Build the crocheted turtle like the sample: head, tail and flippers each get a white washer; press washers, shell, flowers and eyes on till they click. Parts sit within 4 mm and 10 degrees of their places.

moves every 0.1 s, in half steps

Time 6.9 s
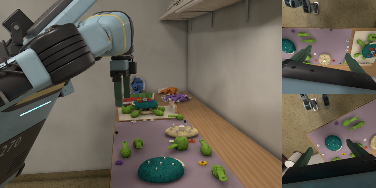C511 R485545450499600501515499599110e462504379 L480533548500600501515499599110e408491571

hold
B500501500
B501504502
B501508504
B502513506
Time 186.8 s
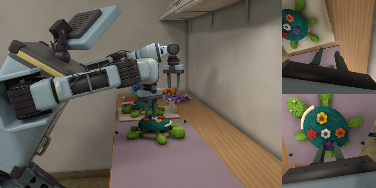C511 R510587552500600500408500460028e486526479 L546566618500600500592500460039e470525621

R500502500500500500510
hold
hold
R500502500
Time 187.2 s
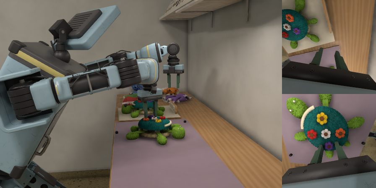C511 R510587552500600500408500460038e486526479 L546566618500600500592500460039e470525621

R500500500
R500488500
R495474498500498500500
R469472484500488500497
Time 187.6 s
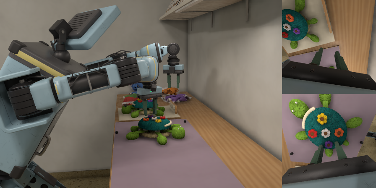C511 R508584551500600500409500459038e486525479 L546566618500600500592500460039e470525621

R438476471500476500500
R411486458500466500500e505468444
R396496450498460501494
R390514448499458503500
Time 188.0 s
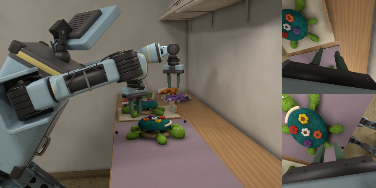C511 R489582542501600500423501436029e487519468 L546566618500600500592500460039e470525621

R397532452499460503500
R420554462499470503500
R447568475499480503500
R473560487501488502500
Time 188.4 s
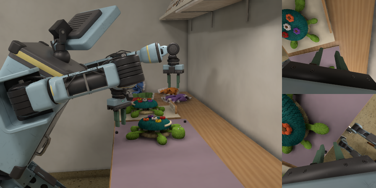C511 R474594535500600500437500422029e489522462 L546566618500600500592500460039e470525621

R489542497
R497520499
hold
hold
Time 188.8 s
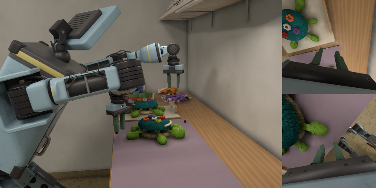C511 R473598535500600500438500422029e489526462 L546566618500600500592500460039e470525621

R500486500
R500466500
R504438500500502500500
R518420500498508501500
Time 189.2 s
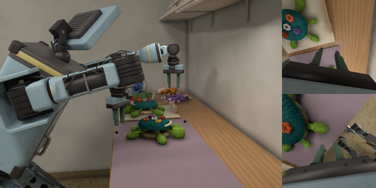C511 R474588535500600500437500422029e489522461 L546566618500600500592500460039e470525621

R560436499498524501500
R603468495500540500500
R626490492500548500500
R628498491499550498500e501502502
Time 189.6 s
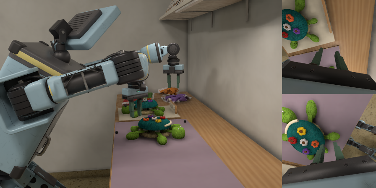C511 R496581533499600500417499444029e488519458 L546566618500600500592500460039e470525621

R627500494499550498500
R628502495501550497500
R627510494499550498500
R617520492499546498500
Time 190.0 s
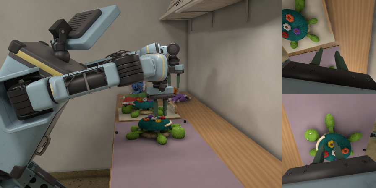C511 R523582532499600500402499479029e489522463 L546566618500600500592500460039e470525621

R577552497501530497500
R535580498501514497500
R509572500
R503570501499500498497
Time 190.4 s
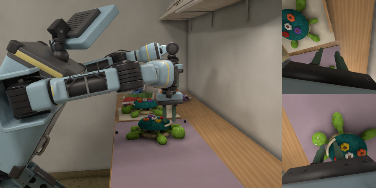C511 R530588531499600502401500489030e489528467 L545565617501600500592499460039e470525621

R504572500
R508506503500500500500
R508506503500500500500
hold
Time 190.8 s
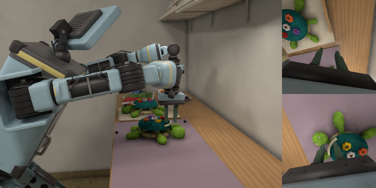C511 R531588532496600502401497489028e489529467 L546566618500600500592500460039e470525621

hold
hold
R500506500499500498503
R500504500
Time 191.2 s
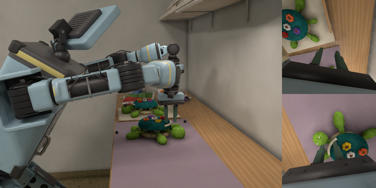C511 R531588532498600503401498489029e489529467 L546566618500600500592500460039e470525621

R500502500
hold
R500492500
R498478501
R482464505497492499500
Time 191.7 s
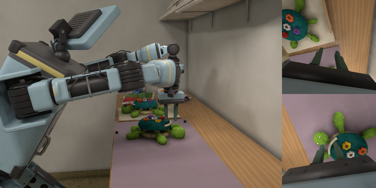C511 R531586532498600502401499489030e489527467 L546566618500600500592500460039e470525621

R455460514497484499497
R424468523500474500500
R397482530500464500500
R382496533497458499500
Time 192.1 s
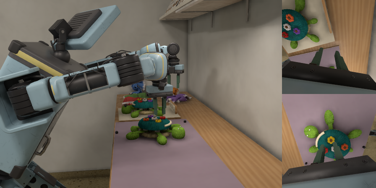C511 R516580536499600501404499471027e488522465 L546566618500600500592500460039e470525621

R379500535497456499500
R377500536500456500500
R379502535500456500500
R380514534498458501500
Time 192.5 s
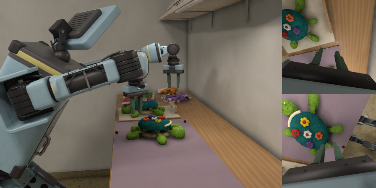C511 R490580544500600500419500441027e487519468 L546566618500600500592500460039e470525621

R383530535498460501500
R405552529500466500500e494514546
R434570520500476500500
R463568510500486500500
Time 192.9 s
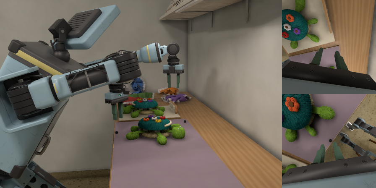C511 R469590550501600499436500423027e486522477 L546565618500600500592500460039e470525621

R484552504
R498528501
R500512500501500502500
hold
